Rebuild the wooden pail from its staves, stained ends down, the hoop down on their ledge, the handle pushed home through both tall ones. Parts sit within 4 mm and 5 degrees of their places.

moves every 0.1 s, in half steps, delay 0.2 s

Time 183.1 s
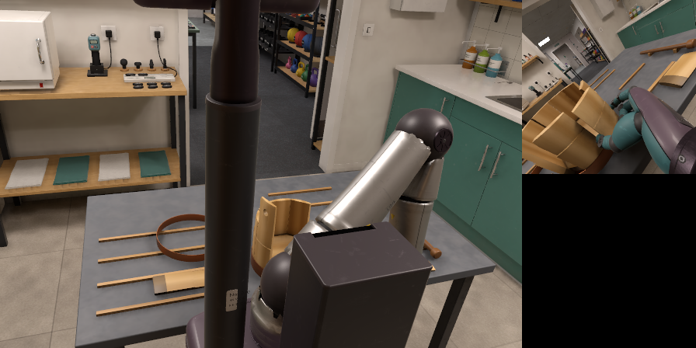C528 R553665457425532557560500580034t515513624i515580625m506545563r490543556l478542551e577567426

Rm500500503r500499502l501499502
Rt500503500i500497500m500499503r500499502l501499502
Rr500499502
Rt500502500i500498500r500500501
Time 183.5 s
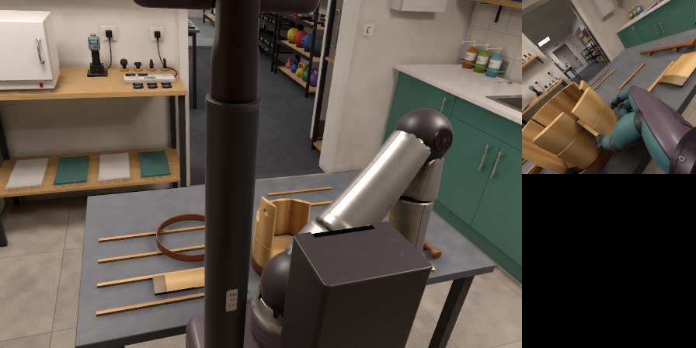C528 R553665457425532557560500580035t515513625i515580626m506545565r490542558l478541553e577567426

Rt500501500i500499500m500501498r500501499l500501499
Rt500498500i500502500m500501498
Rt500496500i500504500
Rt500490500i500511500m500499502r500499501l500499501
Ri500509500m500499505r500498503l500500502
Rt500495500m500500506r500499503l501498505
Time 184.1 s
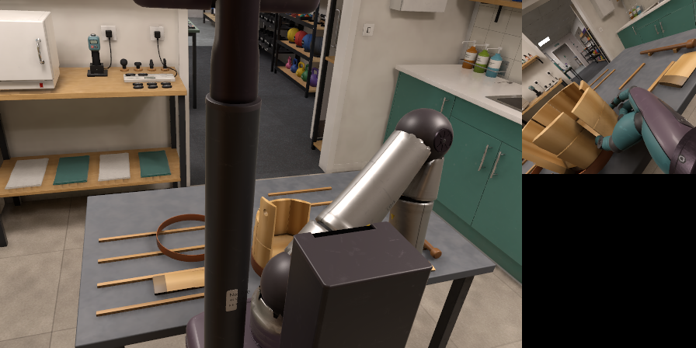C528 R553665457425532557560500580042t515508625i515586626m506544565r490542558l478541553e577567426

Rm500500506
Rm500500504r500500502l500499502
Rm500500503r500500502l500500502
Rr500500502
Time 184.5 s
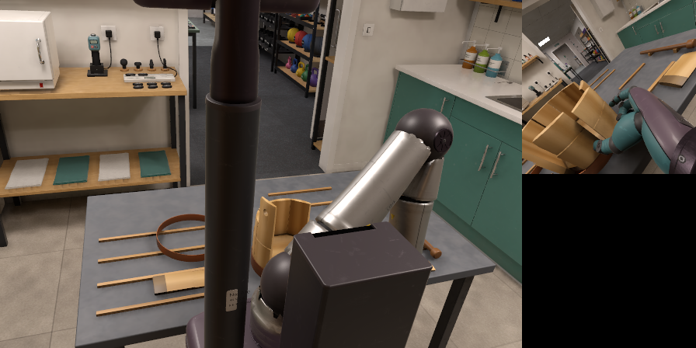C528 R553665457425532557560500580050t515503625i515591626m506544572r490541562l479539557e578567426

Rm500500501r500500502
Rr500500502l501500501
Rr500500502
R498496500
R498480500r500499501
R498460500
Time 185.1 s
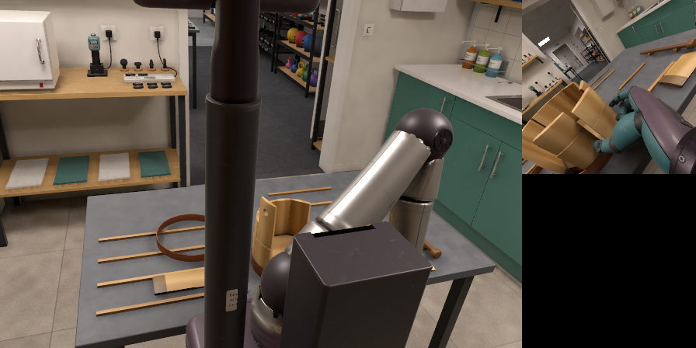C528 R553665457425532557560500580049t515503625i515591626m506544574r490541565l479539559e577567426

R499444498
R499436498
R499434498
R498434500
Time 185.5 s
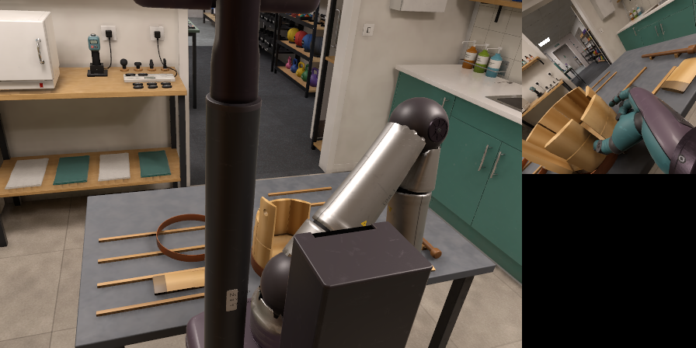C528 R553657457425532557561500580049t515503625i515591626m506544574r490540566l479539559e570559422

R498434500
R500436500500498498500t500504500i500495500
R500446500501490494500t500510500i500489500
R500458500503482486500t500510500
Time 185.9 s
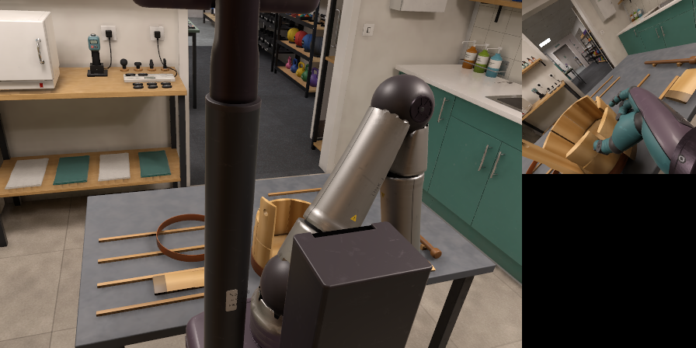C528 R553647457425532557560500580048t515503625i515590626m506544574r490540566l479539559e558548415

R501472502503472480500t500510500i500489500
R501482504505466474500t500509500i500488500
R501488504506462470500t500509500i500489500
R501490504506460470500t500509500
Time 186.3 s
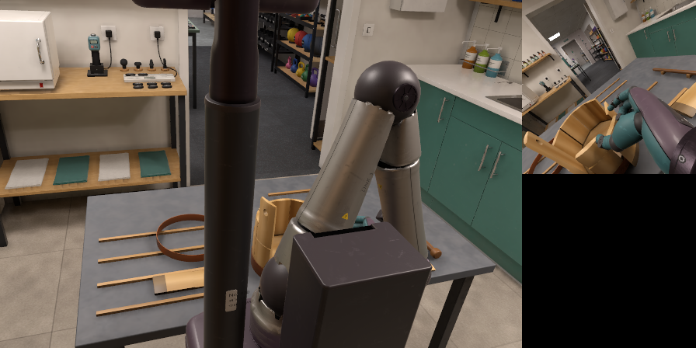C528 R553641457421539548549493587029t515516625i515576626m506544574r490540566l479539559e551544411

R501492504504460468500t500501499i500495499
R499492504504460468500t500502499i500495499m500500498r500501498l500500498
R497492505504460468500t500501500i500498500m500500501r500501500l500499500
R497492505504458470500t500504500i500497500m500500499r500500499l500500499
